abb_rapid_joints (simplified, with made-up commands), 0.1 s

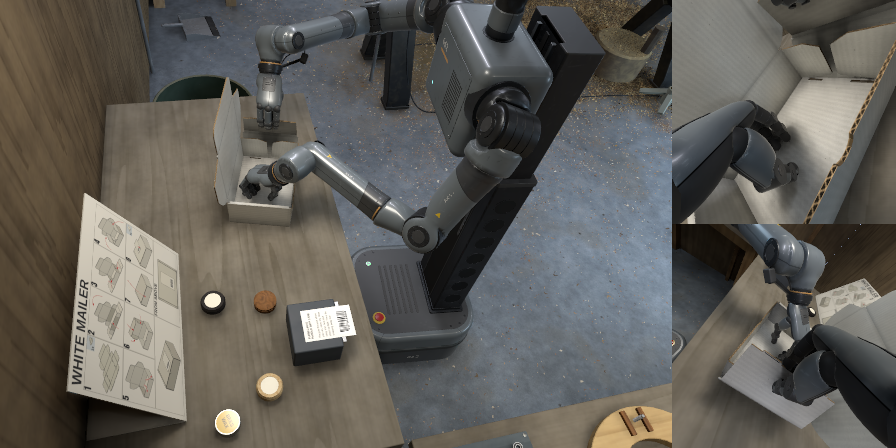R joints 25 54 -28 110 85 -71 -42, 518 -168 136, 1 2 -100, 16 99 2, 0, tips 17 37 124, 24 52 125, 6 53 125, -13 53 123. L joints 19 14 -41 93 17 -60 10, 550 -10 18, 0 -1 -100, -79 61 -1, 31, tips 18 -27 122, 26 -76 124, 6 -74 124, -15 -76 121. Torso joints 710. Base. Camera 579 927 1105, -16 -59 -79, -99 13 10
T_ROB_R: MoveAbsJ [25.1,53.7,-27.9,110.0,84.9,-71.3,-42.0], v10, fine, tool0;
T_ROB_R: g_MoveTo 0.0;
T_ROB_R: Set_thumb [16.9,37.0,123.9];
T_ROB_R: Set_index [23.9,52.4,125.0];
T_ROB_R: Set_middle [5.6,52.9,124.8];
T_ROB_R: Set_ring [-13.1,52.9,122.8];
T_ROB_L: MoveAbsJ [18.9,13.5,-40.7,92.7,17.2,-60.1,9.6], v10, fine, tool0;
T_ROB_L: g_MoveTo 31.2;
T_ROB_L: Set_thumb [17.6,-27.1,122.4];
T_ROB_L: Set_index [26.2,-76.1,124.5];
T_ROB_L: Set_middle [5.6,-73.5,124.2];
T_ROB_L: Set_ring [-15.2,-75.7,121.4];
Set_torso [709.5];
Set_base [0.0,0.0,0.0];

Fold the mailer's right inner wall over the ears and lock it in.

T_ROB_R: MoveAbsJ [27.3,51.6,-30.2,109.3,82.7,-71.1,-39.9], v150, fine, tool0;
T_ROB_R: Set_thumb [18.9,50.0,118.9];
T_ROB_R: Set_index [23.0,45.4,122.1];
T_ROB_R: Set_middle [5.6,50.0,123.3];
T_ROB_R: Set_ring [-12.1,44.9,118.8];
T_ROB_L: MoveAbsJ [19.2,13.5,-41.2,90.9,17.7,-60.2,9.1], v100, fine, tool0;
T_ROB_L: g_MoveTo 43.0;
T_ROB_L: Set_thumb [16.6,-15.1,124.4];
T_ROB_L: Set_index [26.2,-75.3,124.9];
T_ROB_L: Set_middle [5.6,-75.9,125.0];
T_ROB_L: Set_ring [-15.5,-75.8,121.4];
